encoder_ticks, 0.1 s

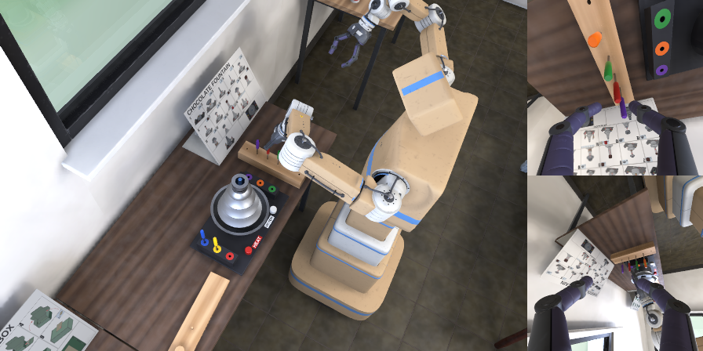R joints 95 70 -58 111 -83 25 -9, 400 -302 375, 32 56 -77, -86 50 0, 65, tips 0 -41 146, 0 40 147. L joints 103 4 -110 85 -64 -5 65, 483 67 183, 33 -9 -94, 27 96 0, 39, tips 0 28 146, 0 -28 147. Torso joints 541. Base. Camera 104 993 1647, 20 -46 -87, -88 -48 5
3127,2846,1385,3310,1106,2329,1947,65,0,-41,146,0,40,147,3216,2099,797,3012,1323,1993,2793,39,0,28,146,0,-28,147,541,0,0,2048

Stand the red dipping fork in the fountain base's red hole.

3127,2846,1385,3310,1106,2328,1947,66,0,-42,146,0,41,147,3216,2103,797,3015,1324,1992,2791,39,0,28,146,0,-28,147,541,0,0,2048
